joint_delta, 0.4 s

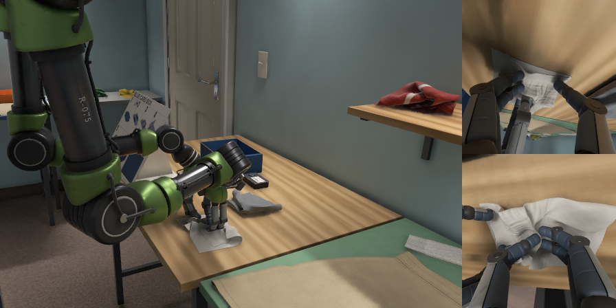R joints -22 3 93 44 -78 110, 453 23 18, 0 12 -99, -2 -99 -12, 0, tips 0 -6 142, 12 8 145, -12 8 145. L joints -9 -10 106 6 -54 -152, 464 94 20, 2 -42 -91, 98 20 -7, 46, tips 0 32 145, 12 -31 146, -12 -31 147. Torso joints 648. Base. Camera 22 -824 537, 47 82 -32, 87 -49 3

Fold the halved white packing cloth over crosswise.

R574470480686526381522t500486504i500511501m500513502 L500501496499500500503t500503500i500499501m500501500 B500500500
